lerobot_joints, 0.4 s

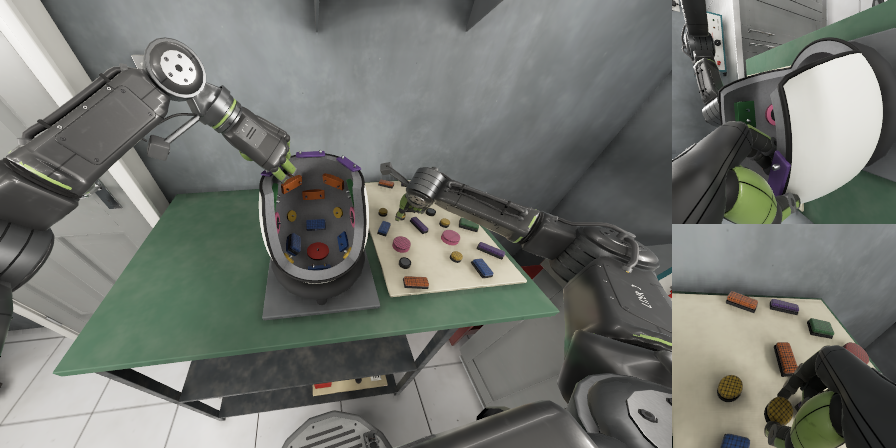R joints 67 57 -69 98 40 -80 96, 578 -352 49, 20 16 -97, 64 -77 1, 13, tips 15 27 124, 15 64 125, 7 45 63, -10 41 57, -22 41 51. L joints 96 20 -68 74 105 -80 -91, 556 -4 258, 59 -22 -78, 63 72 28, 15, tips 13 -31 124, 23 -61 125, 4 -61 125, -10 -43 56, -22 -42 51. Torso joints 435. Base. Camera 106 -21 504, 71 -18 -68, -24 -97 0
{"right_j1.pos": 67.1, "right_j2.pos": 57.4, "right_j3.pos": -68.8, "right_j4.pos": 98.1, "right_j5.pos": 40.4, "right_j6.pos": -79.7, "right_j7.pos": 95.7, "right_grip.pos": 13, "right_thumb_x.pos": 15.1, "right_thumb_y.pos": 26.7, "right_thumb_z.pos": 123.9, "right_index_x.pos": 15.3, "right_index_y.pos": 64.2, "right_index_z.pos": 124.8, "right_middle_x.pos": 6.7, "right_middle_y.pos": 44.8, "right_middle_z.pos": 62.8, "right_ring_x.pos": -10.1, "right_ring_y.pos": 41.5, "right_ring_z.pos": 56.5, "right_little_x.pos": -21.6, "right_little_y.pos": 41.2, "right_little_z.pos": 51.2, "left_j1.pos": 96.1, "left_j2.pos": 20.1, "left_j3.pos": -67.9, "left_j4.pos": 74.2, "left_j5.pos": 105.2, "left_j6.pos": -80.3, "left_j7.pos": -90.7, "left_grip.pos": 15, "left_thumb_x.pos": 13.4, "left_thumb_y.pos": -31.5, "left_thumb_z.pos": 123.9, "left_index_x.pos": 23.2, "left_index_y.pos": -61.2, "left_index_z.pos": 124.9, "left_middle_x.pos": 4.0, "left_middle_y.pos": -61.3, "left_middle_z.pos": 125.2, "left_ring_x.pos": -10.0, "left_ring_y.pos": -43.1, "left_ring_z.pos": 55.8, "left_little_x.pos": -22.0, "left_little_y.pos": -41.6, "left_little_z.pos": 50.8, "t1.pos": 434.5, "forward.pos": 0.0, "left.pos": 0.0, "turn_left.pos": 0.0}

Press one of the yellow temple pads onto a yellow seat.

{"right_j1.pos": 67.1, "right_j2.pos": 57.5, "right_j3.pos": -68.8, "right_j4.pos": 98.1, "right_j5.pos": 40.4, "right_j6.pos": -79.7, "right_j7.pos": 95.7, "right_grip.pos": 0, "right_thumb_x.pos": 18.1, "right_thumb_y.pos": 53.8, "right_thumb_z.pos": 114.9, "right_index_x.pos": 20.2, "right_index_y.pos": 38.9, "right_index_z.pos": 115.7, "right_middle_x.pos": 6.7, "right_middle_y.pos": 44.9, "right_middle_z.pos": 62.9, "right_ring_x.pos": -10.6, "right_ring_y.pos": 43.2, "right_ring_z.pos": 55.6, "right_little_x.pos": -21.5, "right_little_y.pos": 42.1, "right_little_z.pos": 51.3, "left_j1.pos": 96.0, "left_j2.pos": 20.0, "left_j3.pos": -68.1, "left_j4.pos": 74.5, "left_j5.pos": 105.2, "left_j6.pos": -80.3, "left_j7.pos": -90.8, "left_grip.pos": 1, "left_thumb_x.pos": 21.6, "left_thumb_y.pos": -82.9, "left_thumb_z.pos": 89.9, "left_index_x.pos": 19.3, "left_index_y.pos": -35.3, "left_index_z.pos": 112.8, "left_middle_x.pos": 5.1, "left_middle_y.pos": -38.3, "left_middle_z.pos": 112.7, "left_ring_x.pos": -10.3, "left_ring_y.pos": -42.5, "left_ring_z.pos": 56.0, "left_little_x.pos": -21.6, "left_little_y.pos": -41.6, "left_little_z.pos": 50.7, "t1.pos": 434.5, "forward.pos": 0.1, "left.pos": 0.1, "turn_left.pos": 0.0}
